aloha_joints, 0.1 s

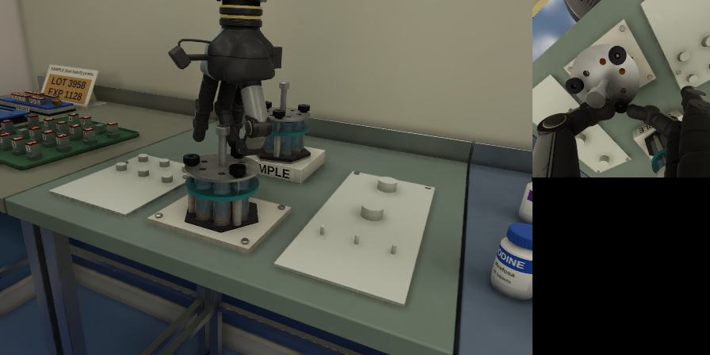R joints 34 73 -3 111 144 5 142, 459 -300 101, 0 0 -100, 77 63 0, 16, tips 0 -21 158, 30 103 173, 0 18 160, -30 95 176. Torso joints 954. Camera -119 -462 295, 91 18 -37, 21 -98 4
[0.586, 1.271, -0.058, 1.944, 2.509, 0.087, 2.483, 0.11, 0.000, -0.021, 0.158, 0.030, 0.103, 0.173, 0.000, 0.018, 0.160, -0.030, 0.095, 0.176, 0.954]

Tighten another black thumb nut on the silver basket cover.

[0.562, 1.274, -0.081, 1.944, 2.353, 0.104, 2.332, 0.13, 0.000, -0.023, 0.158, 0.030, 0.100, 0.175, 0.000, 0.020, 0.160, -0.030, 0.095, 0.177, 0.954]
